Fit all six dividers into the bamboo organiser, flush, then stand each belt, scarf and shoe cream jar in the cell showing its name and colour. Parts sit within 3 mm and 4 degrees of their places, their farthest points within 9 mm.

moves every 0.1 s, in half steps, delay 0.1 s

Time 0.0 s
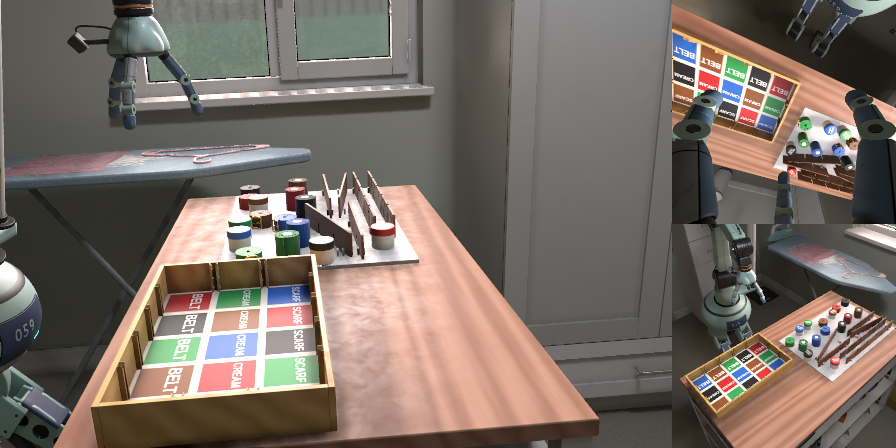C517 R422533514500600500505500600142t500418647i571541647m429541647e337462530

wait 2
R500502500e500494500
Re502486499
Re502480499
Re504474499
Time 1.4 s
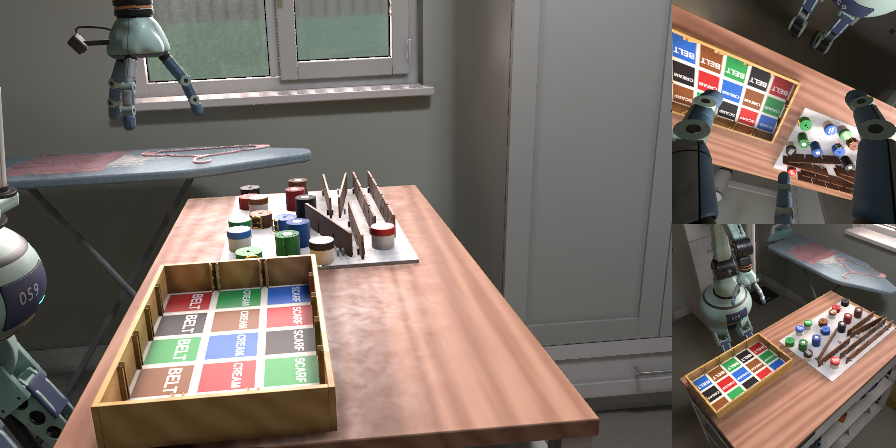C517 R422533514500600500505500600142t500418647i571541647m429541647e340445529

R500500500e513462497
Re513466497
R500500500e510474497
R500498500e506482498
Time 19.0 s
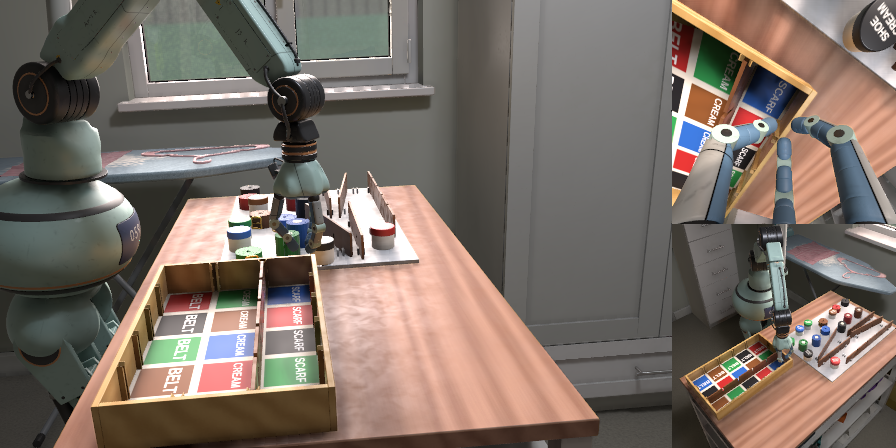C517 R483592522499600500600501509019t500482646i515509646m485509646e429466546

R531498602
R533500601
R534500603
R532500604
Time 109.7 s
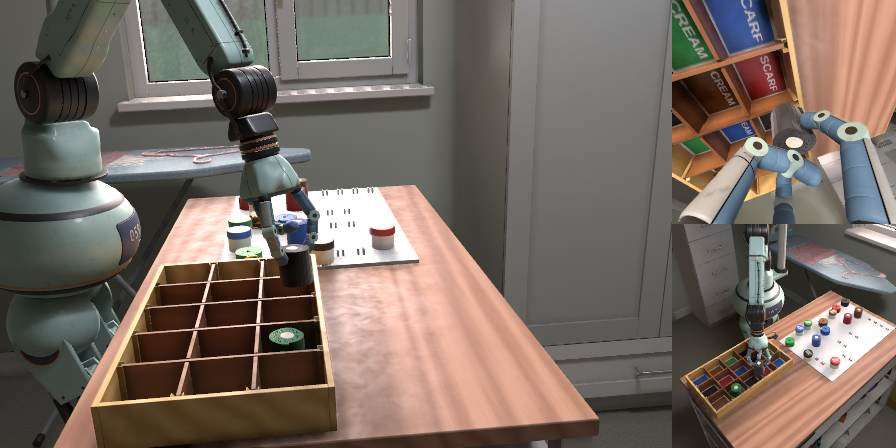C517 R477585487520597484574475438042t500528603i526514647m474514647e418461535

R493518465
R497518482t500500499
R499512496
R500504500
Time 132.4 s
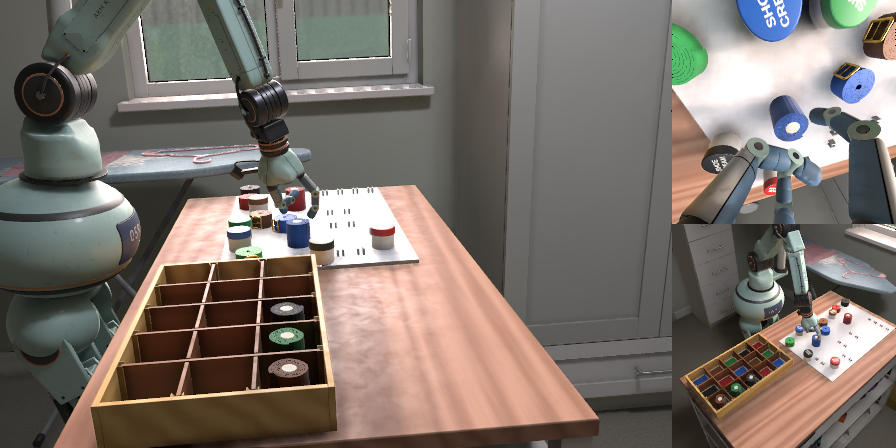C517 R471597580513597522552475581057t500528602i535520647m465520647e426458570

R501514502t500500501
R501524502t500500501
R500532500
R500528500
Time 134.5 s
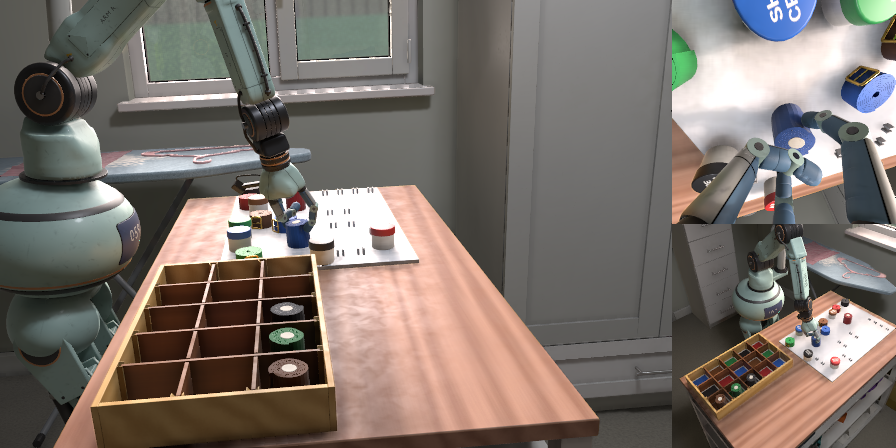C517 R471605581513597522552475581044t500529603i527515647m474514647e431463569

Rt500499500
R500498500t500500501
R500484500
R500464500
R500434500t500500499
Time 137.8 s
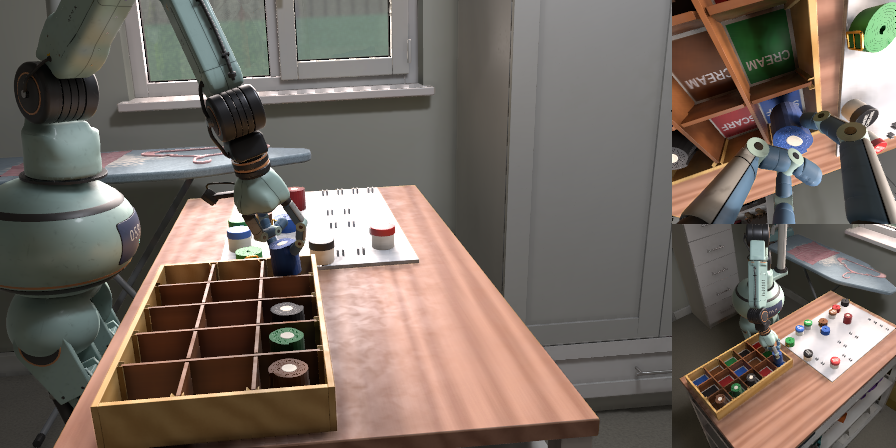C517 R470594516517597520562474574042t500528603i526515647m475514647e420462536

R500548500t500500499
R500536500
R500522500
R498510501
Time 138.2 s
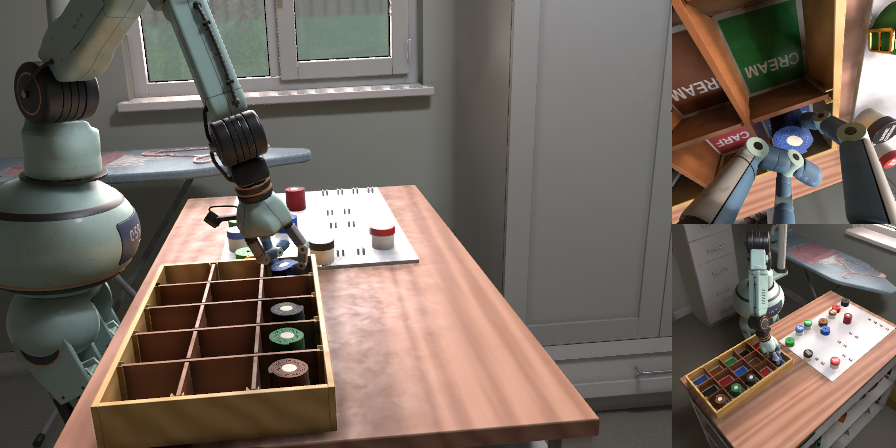C517 R470604515517597520562474574042t500528602i526515647m475514647e424469533

Rt500500501
R500500500
Rt500500499
Rt500500499i503502499m497502499
hold
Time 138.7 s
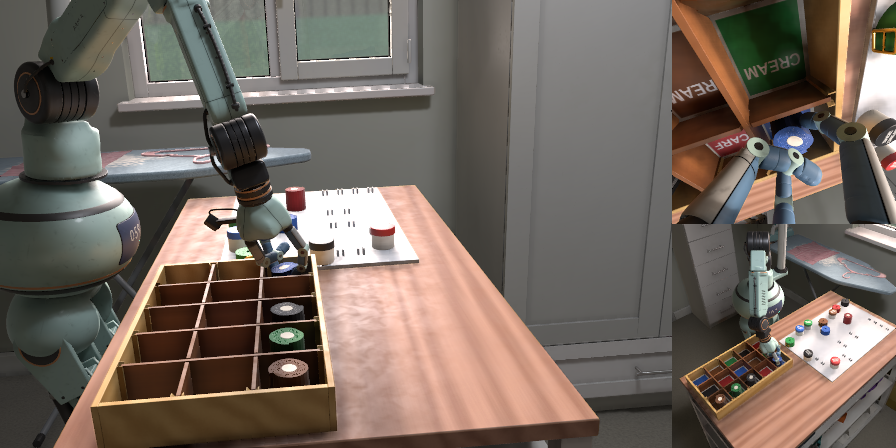C517 R470604516517597520562474574042t500528602i526515647m475514647e425470532

Rt500500501i503502499
Ri504503500m496503500
Ri505503500m495503500
Ri505503500m495503500
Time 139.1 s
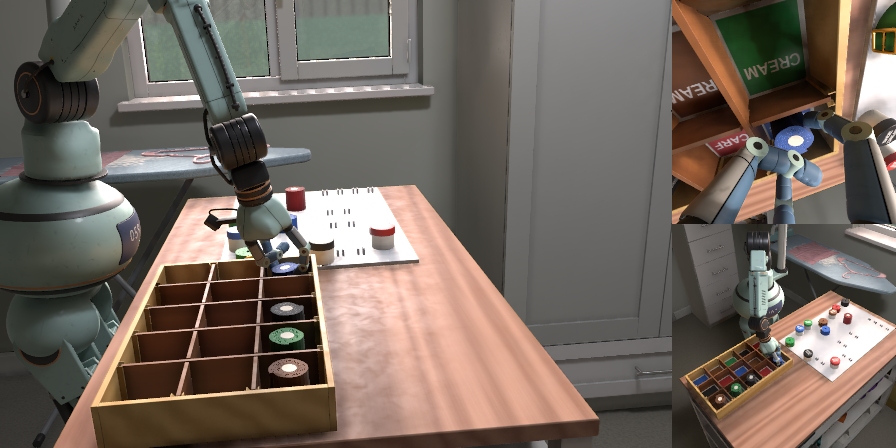C517 R470604516517597520562474574047t500528602i529517646m472516646e425469532

Ri505503500m495503500
Rt500500499m496503500
Rm497502500
Rt500500501
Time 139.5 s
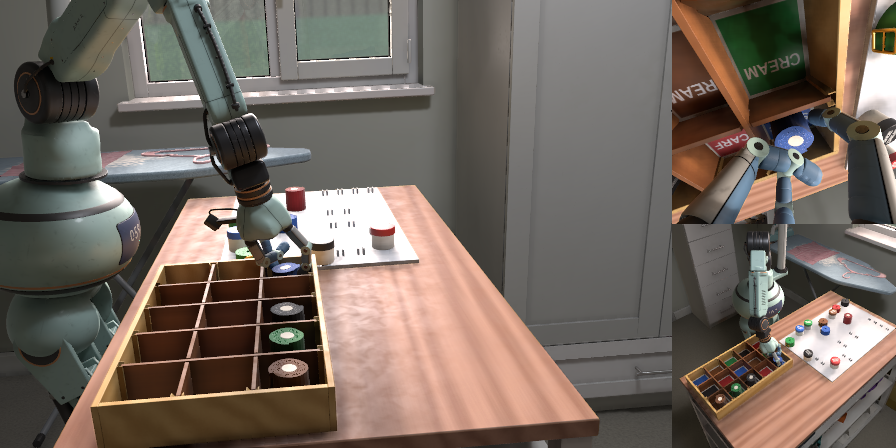C517 R470604516517597520562474574056t500528602i534520646m466520646e425469532

Rt500500501
hold
hold
R500484500t500500499
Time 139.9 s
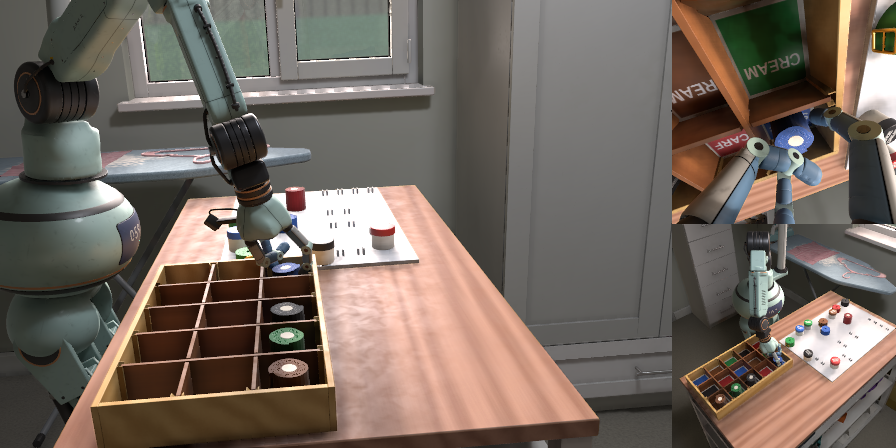C517 R470604516517597520562474574058t500528603i535521646m464521646e425469532

R499466506
R498454534500498500500
R499452564500494500500
R498466590500492500500
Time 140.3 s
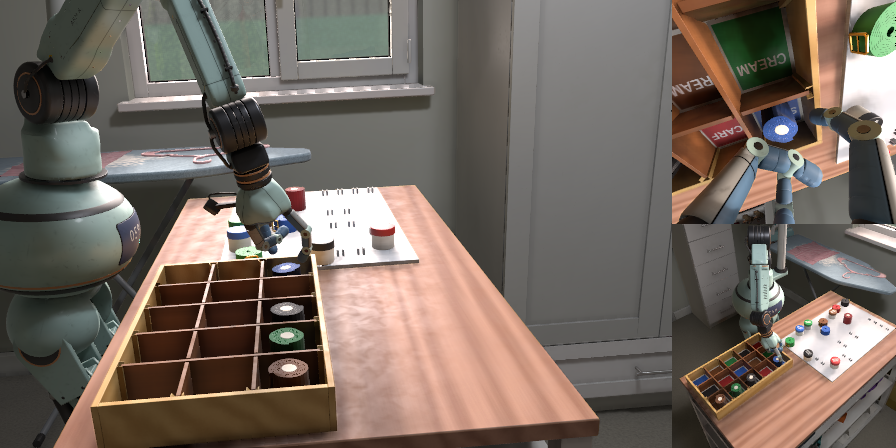C517 R470597520517597520561474575058t500528602i535521646m464521646e422465536

R498486605500490500500
R496496609500488500500
R497498611501488502500
R497498611501488502500
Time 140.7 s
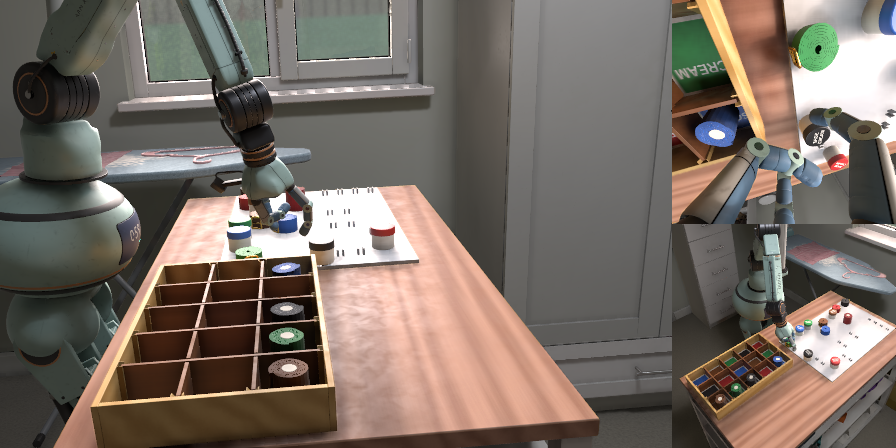C517 R470593543515597520555475579058t500528602i535521646m464521646e421458548

R496498609502488499500
R494500610502488499500t500500501
R496500609501488502500
R499498610501488502500
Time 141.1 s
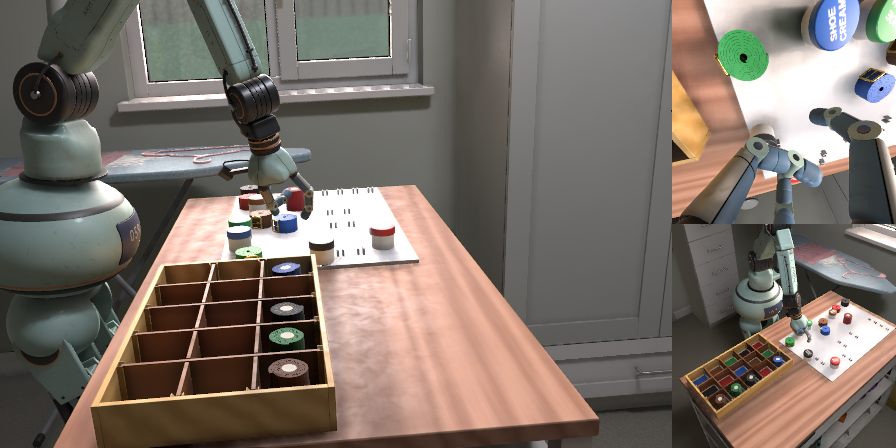C517 R469593567513597521548475584058t500529602i535521646m464521646e422455561

R497498611502488499500
R497498611502488499500t500500499
R497498608503488500500
R497498608503488500500
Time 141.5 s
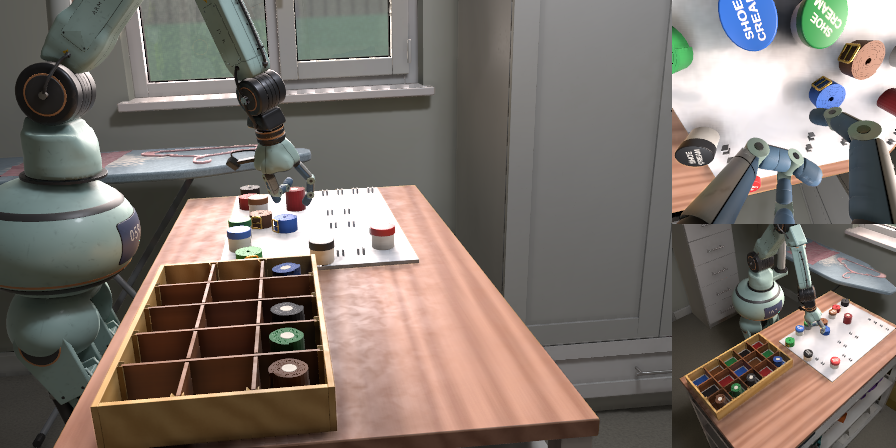C517 R468593591511597523540475588058t500529602i535521646m464521646e422455574

R497498608502488499500
R496498609500488500500t500500501
R496498612500486500500
R497498611503488500500
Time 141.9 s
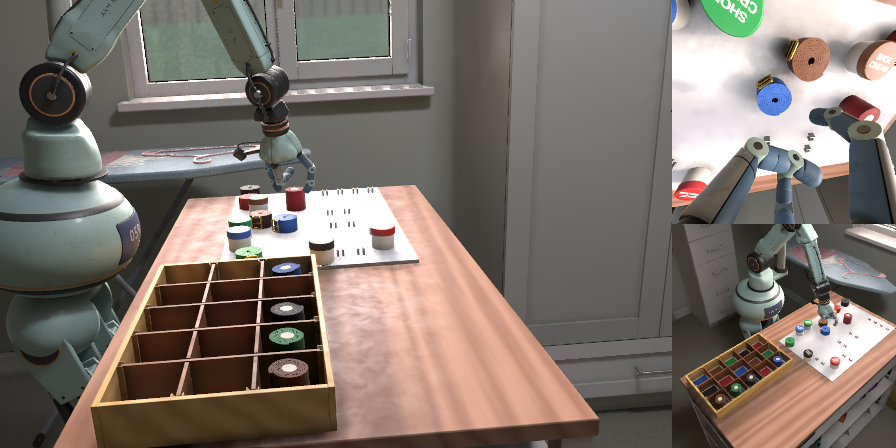C517 R467593615509597523532475591058t500529602i535521646m464521646e422456586

R499498610503488500500
R498502605502488499500t500500499
R499504600502490499500
R497510581
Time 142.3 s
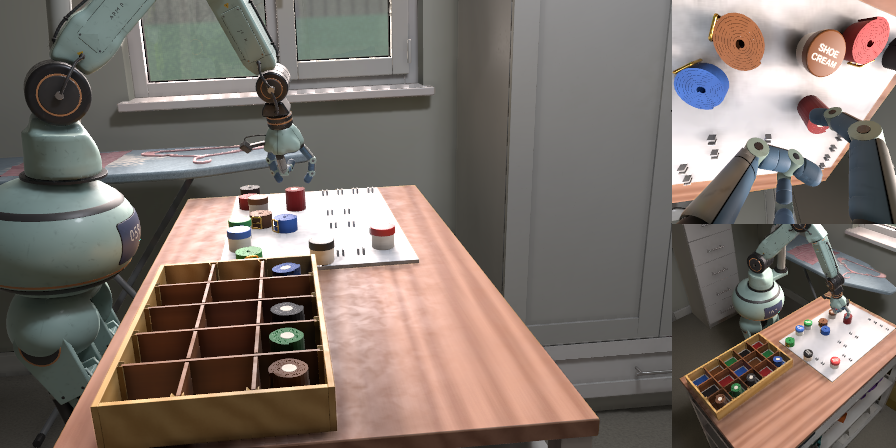C517 R467593639507597524523475594058t500529602i535521646m464521646e421459598

R497514558501496502500
R500516536t500500501
R501516517502500499500
R499512506
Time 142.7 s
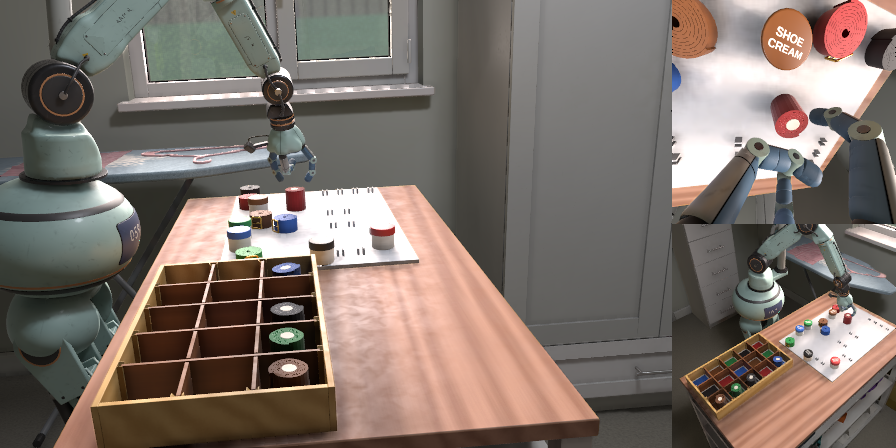C517 R466596650506597525521475594058t500528602i535521646m464521646e422463606

Rt500500499
R500502500t500500499
Rt500499500
hold
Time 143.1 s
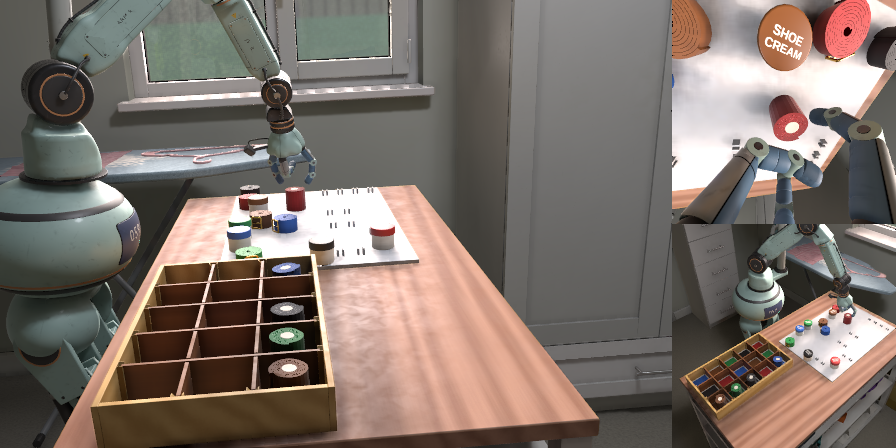C517 R466598651506597525522474594058t500529602i535521646m464521646e423464607

hold
R500506500
R500514500
R500526500t500501499
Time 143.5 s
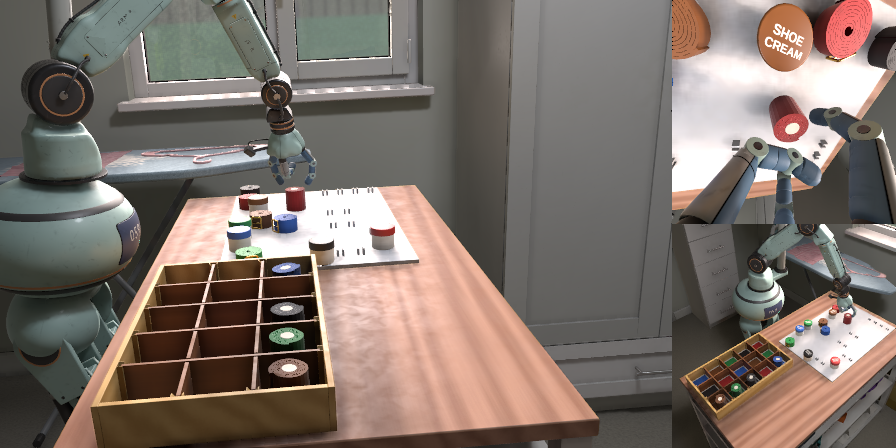C517 R466598651506597525522474594057t500528602i535521646m464521646e423465607

R500532500
R503526500t500501500
R502518499
R500508500
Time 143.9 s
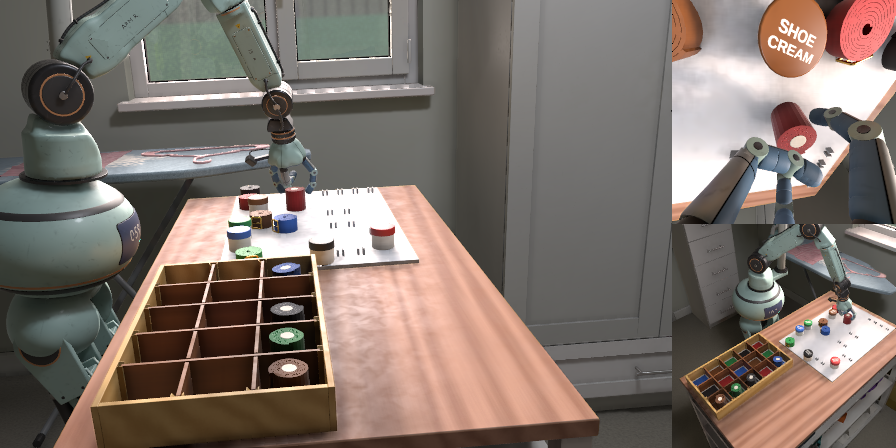C517 R467604651506597525522474594058t500529602i535521646m464521646e426469609

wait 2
Rt500499499
Rt500499500i497498501m504498501
hold
Rt500500501i497498501
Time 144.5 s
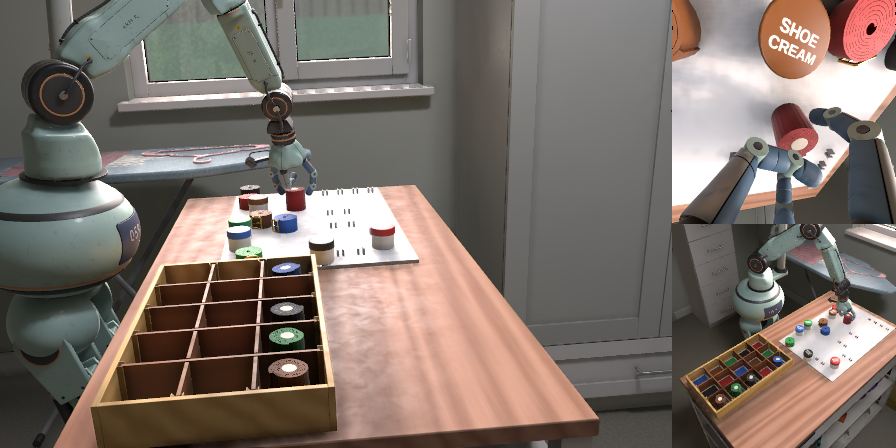C517 R466605651506597525521474594056t500528602i534520647m466520647e426469609

Ri496497500m505497500
Ri495497500m505497500
Ri495497500m505497500
Rt500500499i495497499m505497499
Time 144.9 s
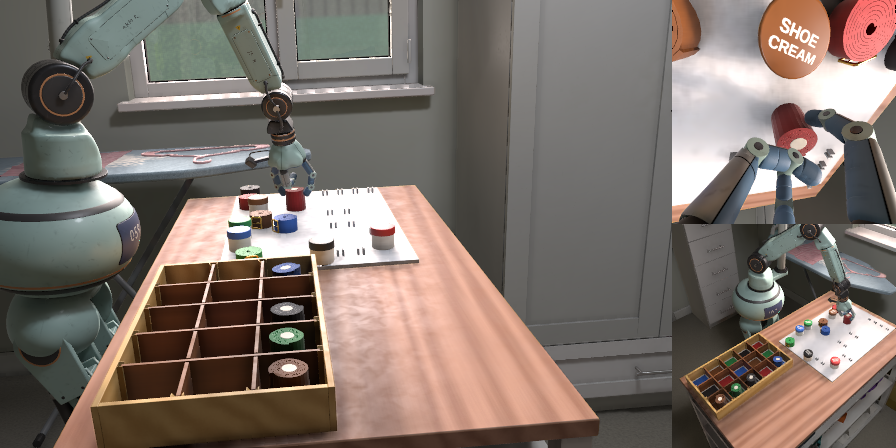C517 R466605651506597525521474594048t500528603i530517647m471517647e426469609

Ri495497499
Rt500500501
Rt500500501
Rm502499500
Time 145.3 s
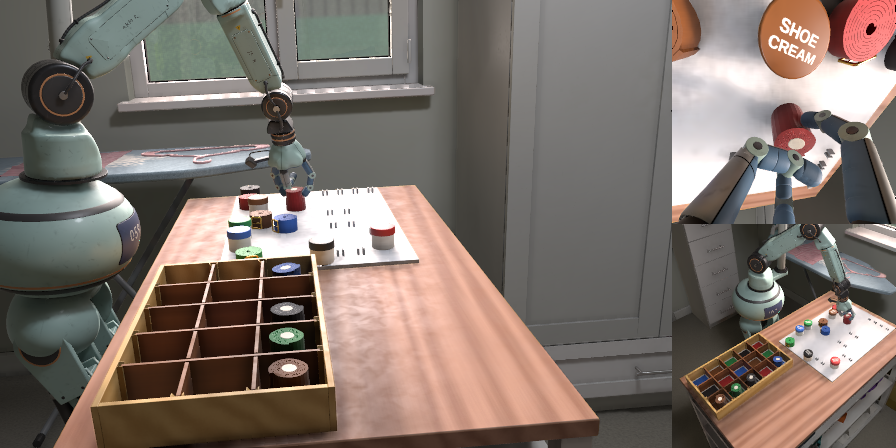C517 R466605651506597525521474594044t500528602i527515647m473515647e426469609

hold
Rt500500499
R500498500
R500484500
R500464500
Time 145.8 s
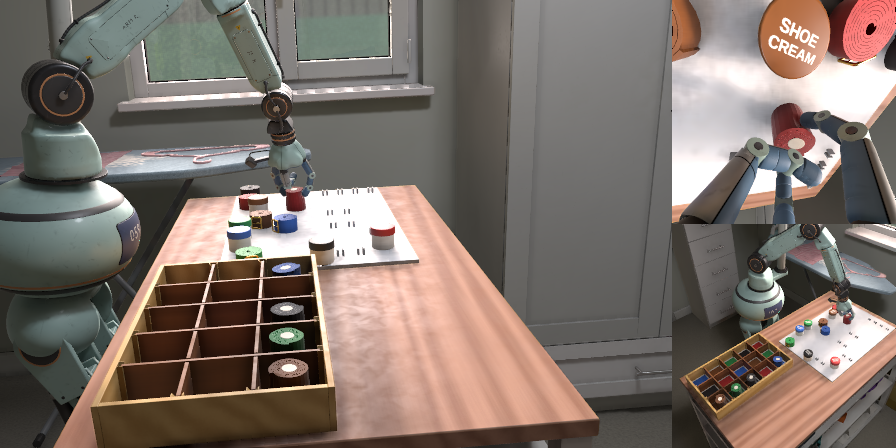C517 R466605651506597525521474594043t500528602i526514647m474515647e426469609

R500434500
R502416493t500500501
R509426460498502501500
R520450424500504503500t500500499
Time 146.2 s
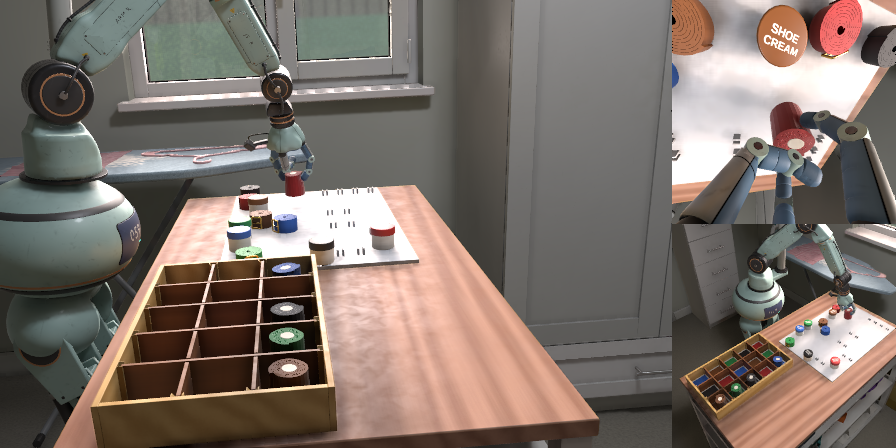C517 R467592650506597525521474594042t500528602i526514647m474514647e421461605

R527476404501508502500t500500499
R528492395500510500500
R527498394499510498500t500500501
R525500395498510501500
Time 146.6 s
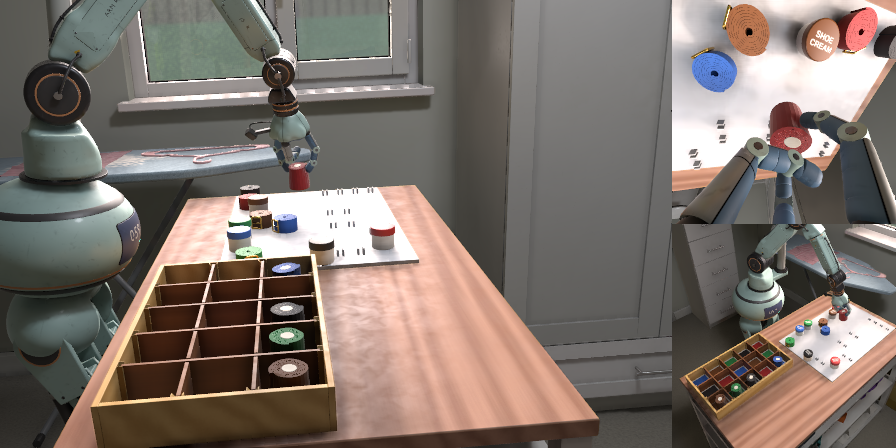C517 R472585631507596525527474593042t500528601i526514647m474514647e419455593

R522500394498510501500
R520500391500510500500
R517500391499510498500
R517500394497510500500t500500499i499500500
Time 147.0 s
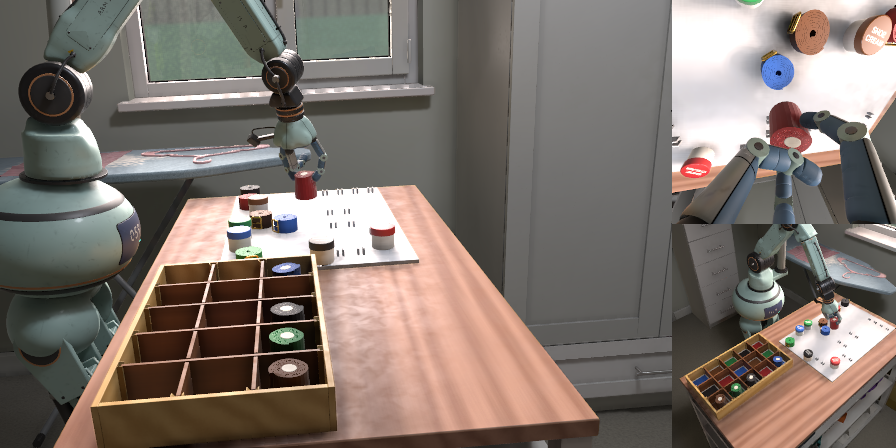C517 R476585608509596525533473590042t500528603i526514647m474514647e421454582

R514500393498510501500
R511500393498510501500t500500501
R508500393499510498500t500500501
R507500394499510498500
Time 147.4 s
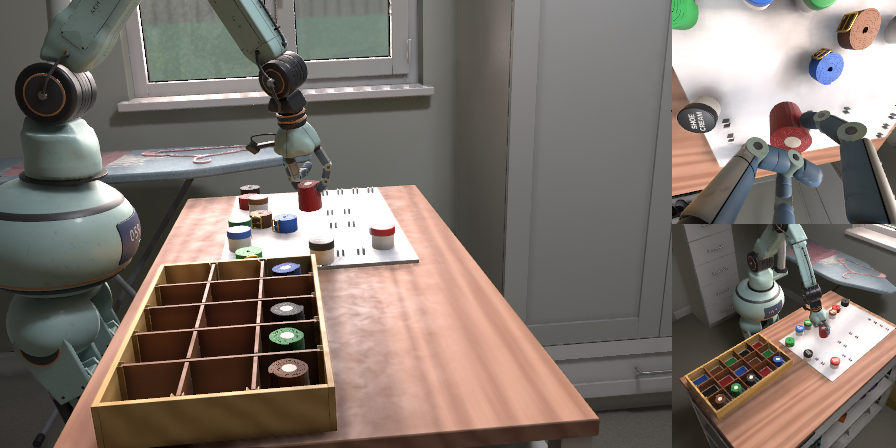C517 R479585584510597524540474588042t500528602i526514647m474514647e421454571

R504498391498510501500
R501498390498510501500t500500499
R500500392500510500500
R498500393500510500500
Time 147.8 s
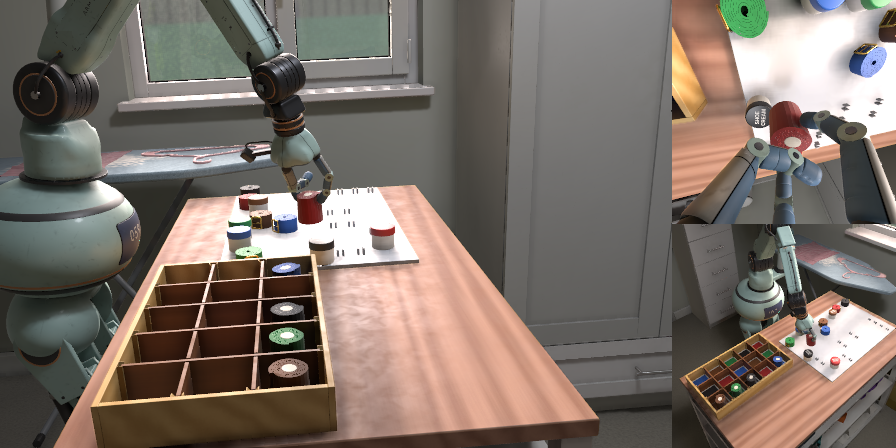C517 R480584560512596523547474584042t500528603i526514647m474514647e421455560

R495500392497510500500
R493500392497510500500
R491500393498510501500
R488500393498510501500
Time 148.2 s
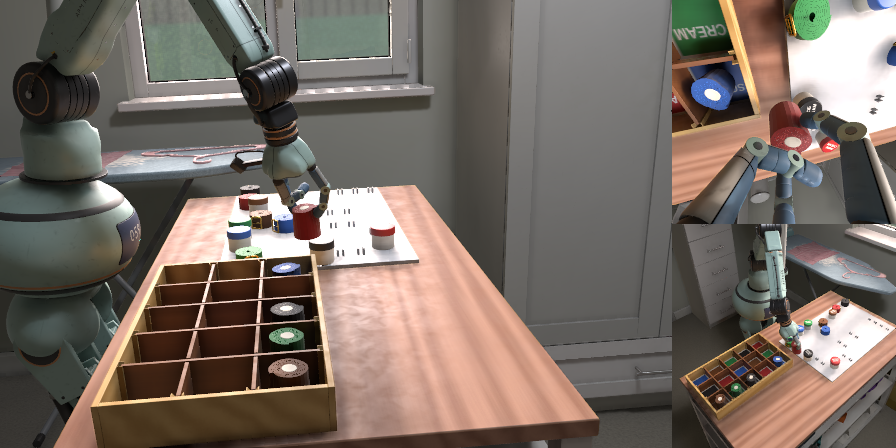C517 R479585537514596522553474581042t500528602i526514647m474514647e421457548

R485500393500510500500
R485500393499510498500
R485502398497510500500
R484504407498508501500
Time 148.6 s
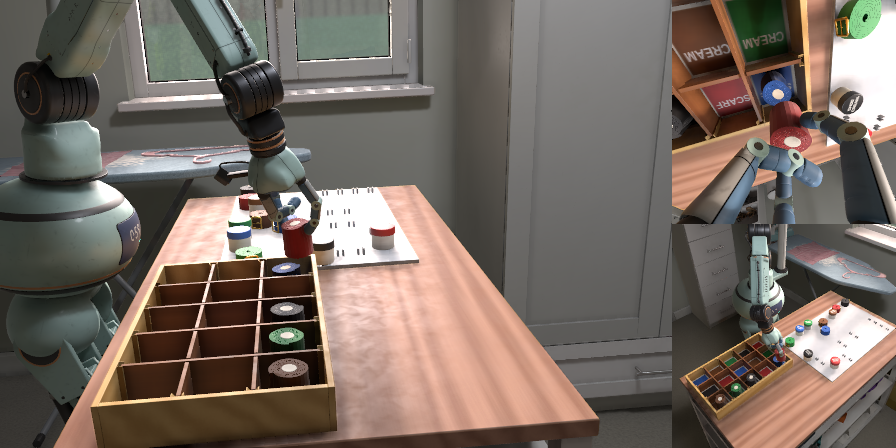C517 R476585513516596521559473577042t500528602i526514647m474514647e419461537

R487510424500506500500t500500501
R490516445
R493518468
R497516482
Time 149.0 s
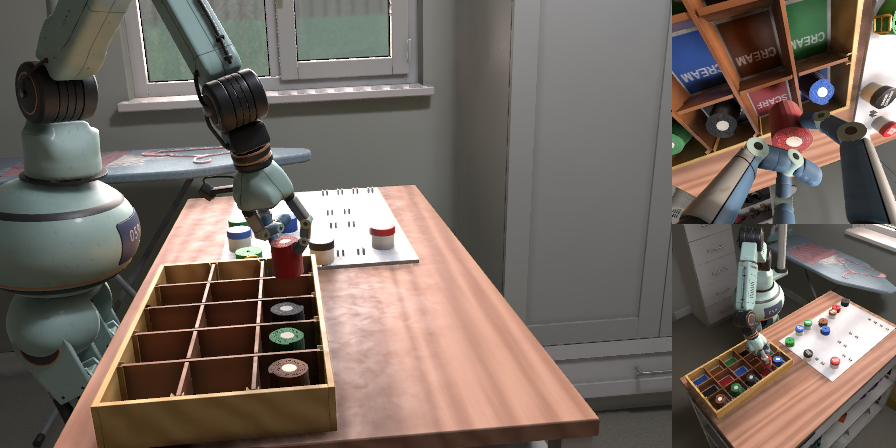C517 R474587496517596521562473574042t500528603i526514647m474514647e418466528

R501512494t500500499
hold
R501502502
hold
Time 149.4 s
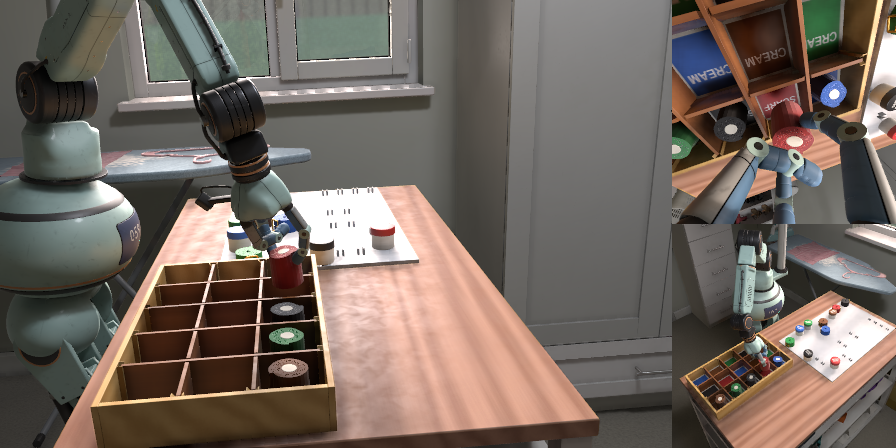C517 R473589494517596520562474574042t500529602i526514647m474514647e419468526

Rt500500501
hold
Rt500500499
Rt500500499
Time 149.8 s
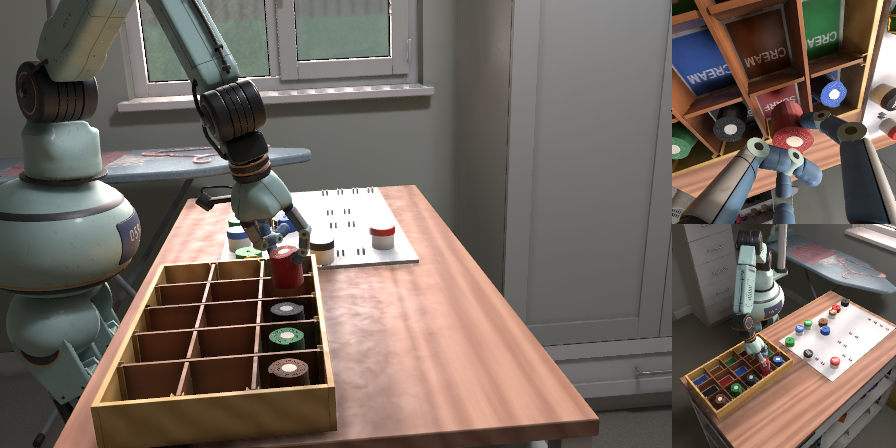C517 R473589494517596520562474574042t500528603i526514647m474514647e419468526

hold
R499504498t500500501
R499510498498500501500
R500522497
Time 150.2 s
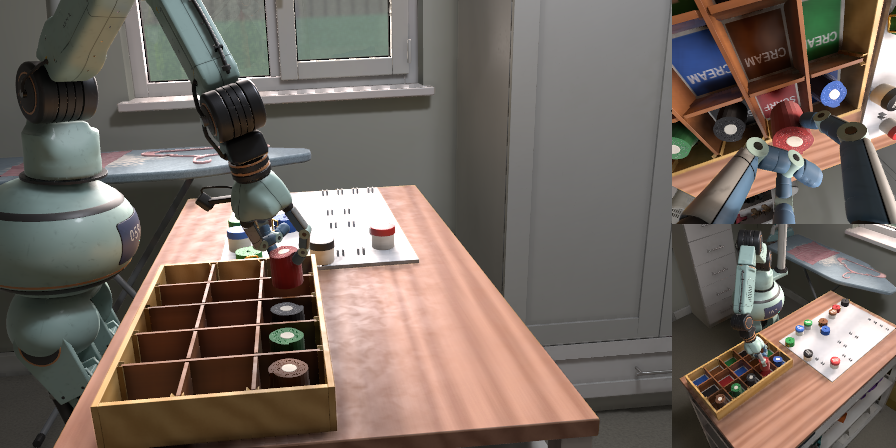C517 R473590494517596520562474574042t500529602i526514647m474514647e419468526

R502538499
R500548500
R500550500t500500499
R500544500
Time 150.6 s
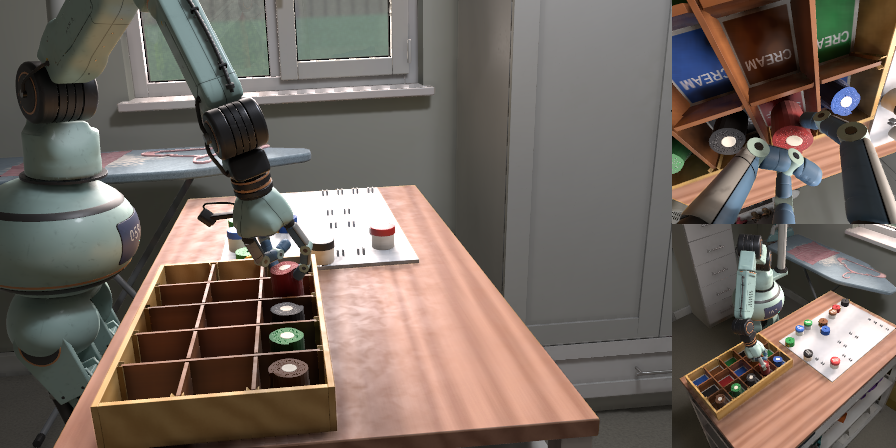C517 R473597494516597520562475574042t500529603i526514647m474514647e421473523

R500532500t500499500
R500518500t500500501
hold
hold
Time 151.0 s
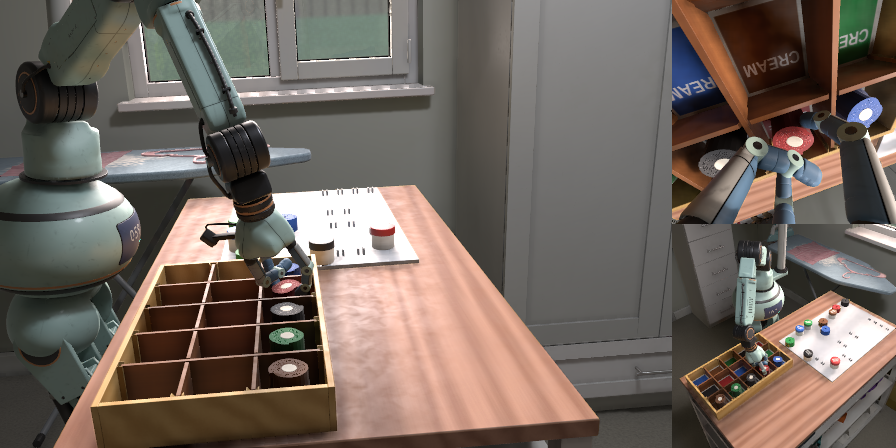C517 R473605494516597520562475574042t500528602i526514647m474514647e424477521

hold
Rt500500499i503503500m497503500
hold
Ri504502500m497502500
Ri504502500m496502500
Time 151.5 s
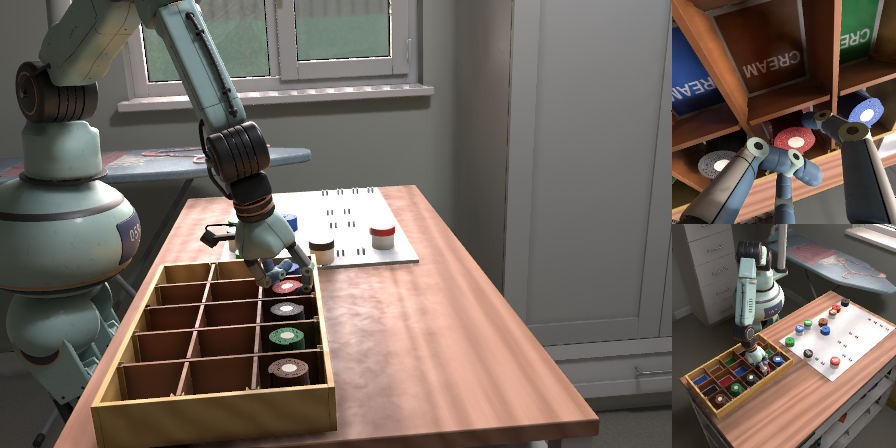C517 R473605494516597520562475574046t500529602i528516647m472516647e424477521

Rt500500501i504502500m496502500
Ri504502500m496502500
Rt500499500i504502500m496502500
Rt500500499i504502500m496502500
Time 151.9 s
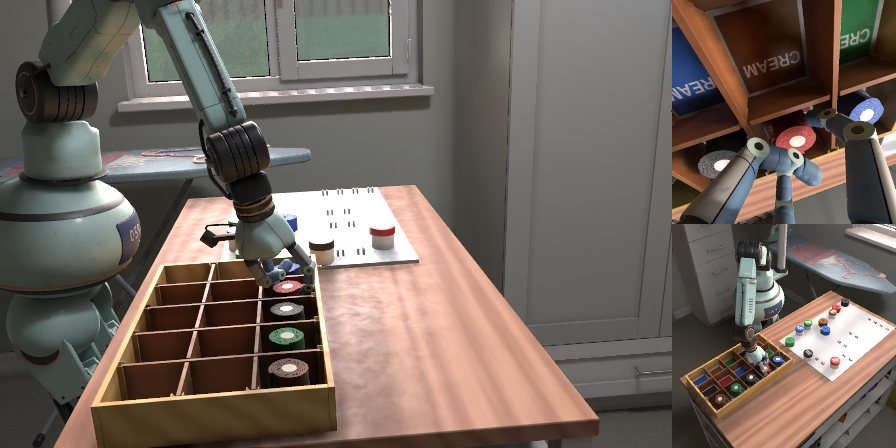C517 R473605494516597520562475574052t500528603i532518647m468518647e424477521

hold
Rt500500501
Rt500500501
hold
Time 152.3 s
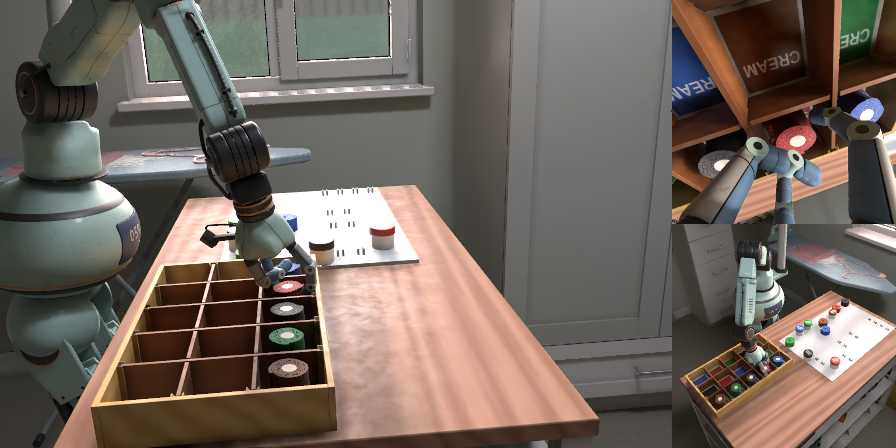C517 R473605494516597520562475574057t500528602i536520647m465520647e424477521

R500498500
R500486500t500500499
R501470504
R511454521
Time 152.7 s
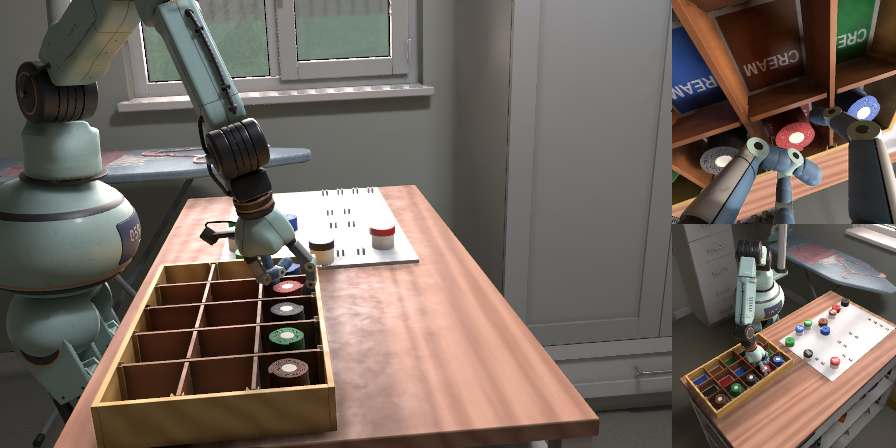C517 R473602494516597520562475574057t500528602i536520647m465520647e423476522

R527448545500498497500
R543462565499494496500
R552482581499494496500t500500501
R557494587499494496500
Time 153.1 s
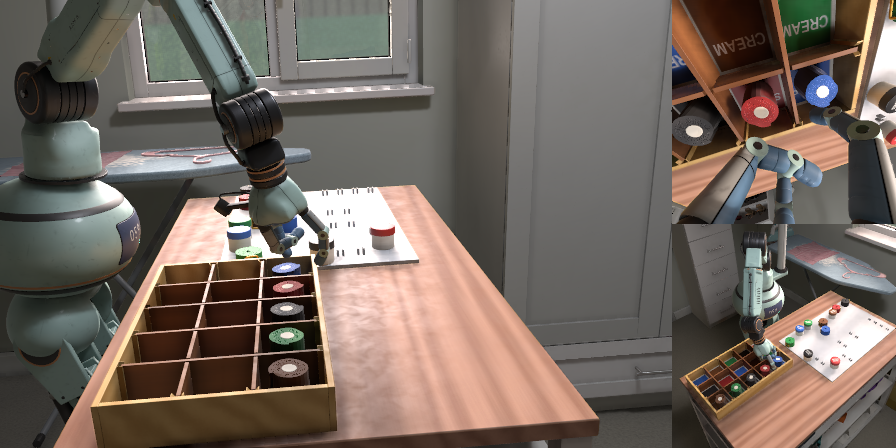C517 R480594505518597519560474576057t500528602i536520647m465520647e423470529

R557498587501494494500t500500499
R556498588500494493500t500500499
R556498588500494493500
R556498588501492494500t500500501
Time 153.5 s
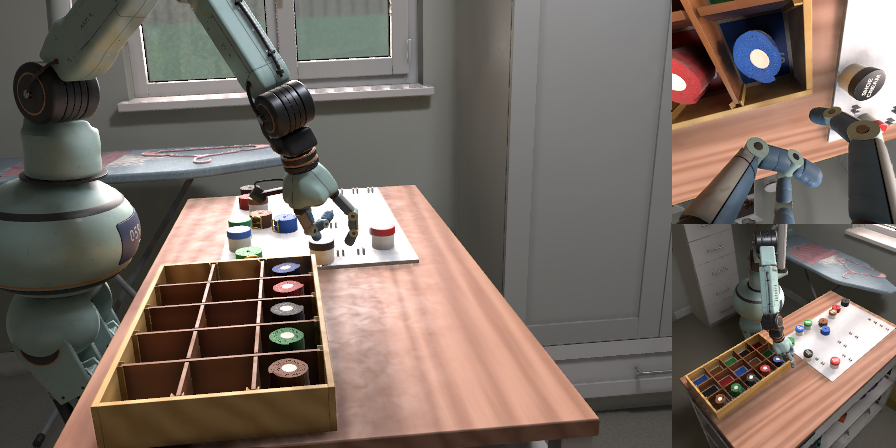C517 R493593524521596519555472579057t500528601i536520647m465520647e428468540

R556498586501494494500
R556500586500494493500
R556500586500494493500
R556498588501494494500
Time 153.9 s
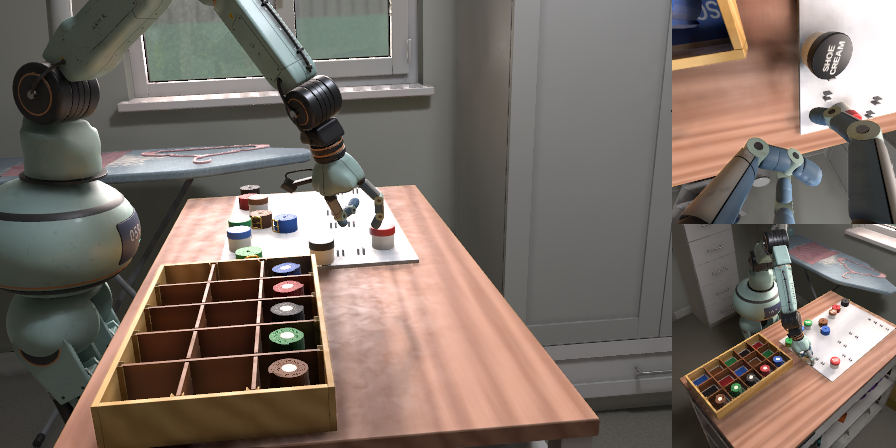C517 R505593543524595520550471581057t500528603i536520647m465520647e433470549

R556498588501494494500t500500499
R552502581501494494500
R547508570499494496500t500500501
R537512555499496496500t500500501
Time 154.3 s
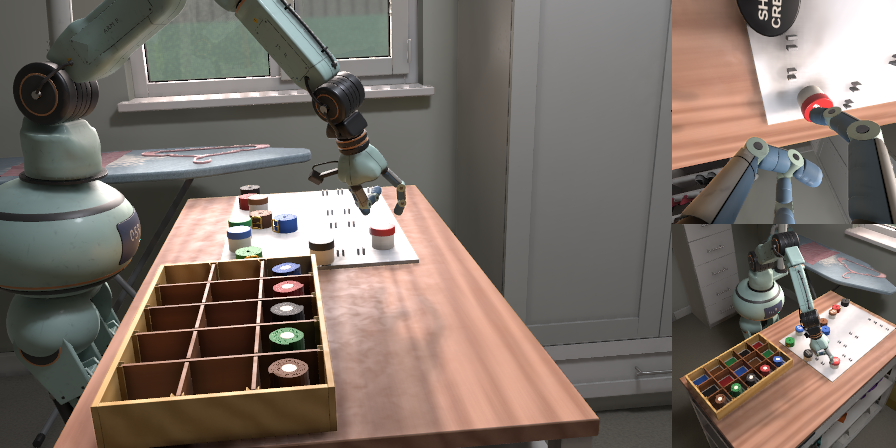C517 R517593561526594521545469584058t500528602i536520647m465520647e438473559

R525514539
R516516523
R509514511t500500499
R502510503
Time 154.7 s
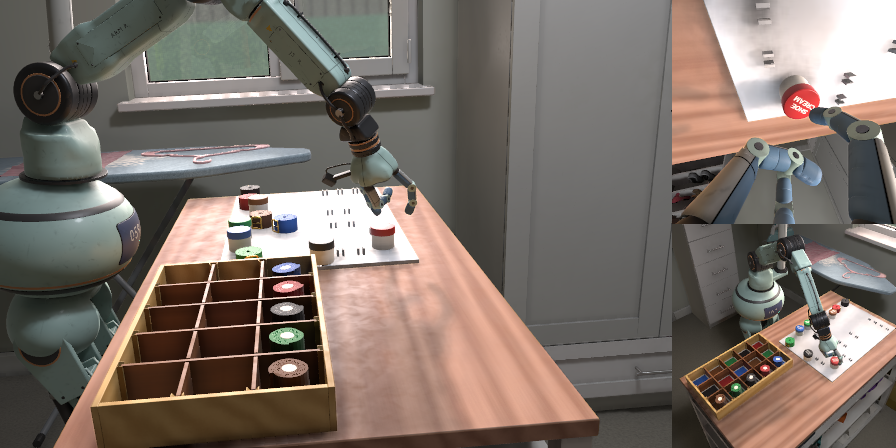C517 R522596568527594521544469584058t500528603i536520647m465520647e442477564

R500504500
hold
R500500500
hold
hold
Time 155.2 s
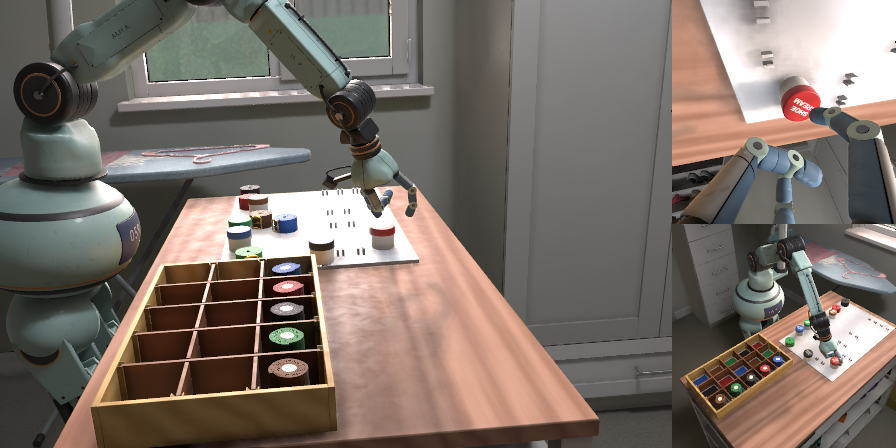C517 R522597569527594521544469584058t500528602i536520647m465520647e442478564

Ri506504500m505497500
Rm503499501
Ri507504500m503499501
Ri507504500m503499501
